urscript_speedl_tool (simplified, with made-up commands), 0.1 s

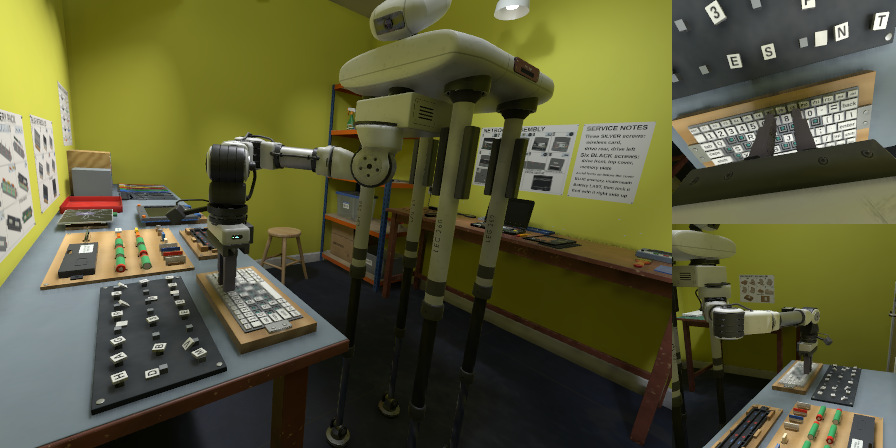R -192 247 553, -2 100 3, -58 -4 82, 24. Base. Camera 284, 2 21 98, 100 -8 0

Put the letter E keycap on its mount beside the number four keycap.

speedl(in_tool([0.137, -0.075, -0.030, 0.05, 0.01, 0.17]), a=5)
rq_move(200)
set_base([0.000, 0.000, 0.00])
